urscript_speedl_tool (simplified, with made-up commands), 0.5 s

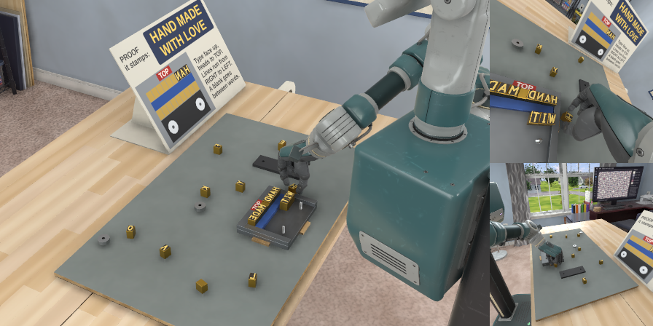R 107 847 1107, 0 100 0, -65 0 76, 13, tips 15 27 125, 15 67 125, 6 43 74, -10 41 65, -22 39 60. Camera 885, 0 58 82, 100 0 0

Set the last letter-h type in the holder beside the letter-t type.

speedl(in_tool([0.000, 0.000, 0.000, 0.00, 0.00, 0.00]), a=5)
rq_move(255)
set_thumb([0.000, 0.014, 0.000])
set_index([0.001, -0.016, -0.001])
set_middle([0.000, 0.000, 0.000])
set_ring([0.000, 0.000, 0.000])
set_little([0.000, 0.000, 0.000])
